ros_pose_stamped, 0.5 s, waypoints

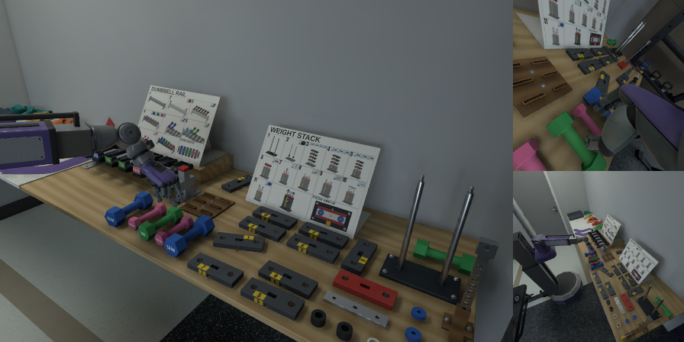R 570 -343 107, 0 2 -100, 17 -99 -2, 44, tips 15 18 122, 24 77 123, 6 77 123, -8 32 78, -18 32 71. Base. Camera -129 -1003 630, 81 41 -41, 46 -89 2
pose: {position: {x: 0.5704, y: -0.3427, z: 0.1068}, orientation: {x: -0.996, y: -0.086, z: 0.001, w: 0.008}}
gripper: {position: 0.0438}
thumb: {thumb_x: 0.0146, thumb_y: 0.0184, thumb_z: 0.1219}
index: {index_x: 0.0239, index_y: 0.0771, index_z: 0.1229}
middle: {middle_x: 0.0064, middle_y: 0.0772, middle_z: 0.1232}
ring: {ring_x: -0.0085, ring_y: 0.0316, ring_z: 0.0782}
little: {little_x: -0.0184, little_y: 0.0321, little_z: 0.0706}
base: {forward: 0.0000, left: 0.0000, turn_left: 0.000}

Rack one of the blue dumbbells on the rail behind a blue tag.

pose: {position: {x: 0.5421, y: -0.4548, z: 0.0723}, orientation: {x: -0.999, y: 0.048, z: -0.001, w: 0.000}}
thumb: {thumb_x: 0.0147, thumb_y: 0.0182, thumb_z: 0.1219}
ring: {ring_x: -0.0085, ring_y: 0.0315, ring_z: 0.0778}
little: {little_x: -0.0181, little_y: 0.0323, little_z: 0.0711}
base: {forward: 0.0000, left: -0.0001, turn_left: 0.000}
